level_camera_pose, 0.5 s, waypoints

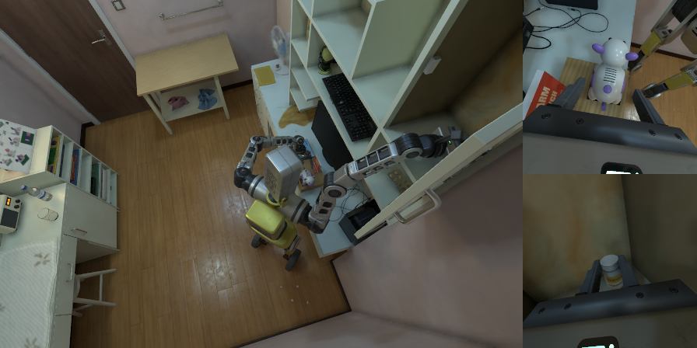R 596 655 391, 100 7 -1, -1 1 -100, 31. L 182 1483 762, 21 72 -66, -96 3 -28, 86. Base. Camera 1632, -7 89 44, 100 8 0
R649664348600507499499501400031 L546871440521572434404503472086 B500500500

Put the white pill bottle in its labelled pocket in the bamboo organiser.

R640652367597486520518488402022 L539850431540563433409526469086
